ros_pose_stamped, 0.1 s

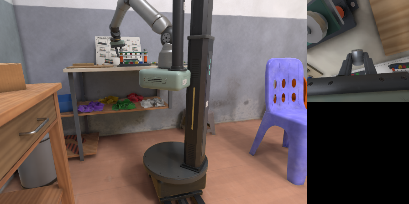R 629 -227 886, 2 -24 -97, 91 41 -8, 25. Base. Camera -402 906 876, 51 -82 -26, -85 -52 -1
pose: {position: {x: 0.6294, y: -0.2268, z: 0.8860}, orientation: {x: 0.534, y: 0.837, z: -0.095, w: 0.071}}
gripper: {position: 0.0247}
base: {forward: 0.0000, left: 0.0000, turn_left: 0.000}

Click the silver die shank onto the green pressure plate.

pose: {position: {x: 0.6118, y: -0.2280, z: 0.9024}, orientation: {x: 0.544, y: 0.817, z: -0.145, w: 0.127}}
gripper: {position: 0.0002}
